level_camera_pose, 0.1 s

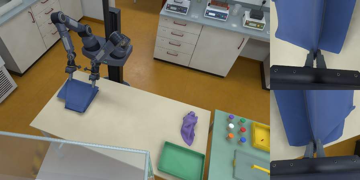R -534 1308 1182, -14 90 -41, -31 -43 -85, 7. L -314 1309 1103, -14 90 -40, 31 43 85, 7. Base. Camera 1410, 4 77 63, 100 -5 0
R367827545486590459469457415007 L422827526486590460531543585007 B500500500

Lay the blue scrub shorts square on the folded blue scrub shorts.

R367829548484588456470453417004 L422828528484589456530546583005
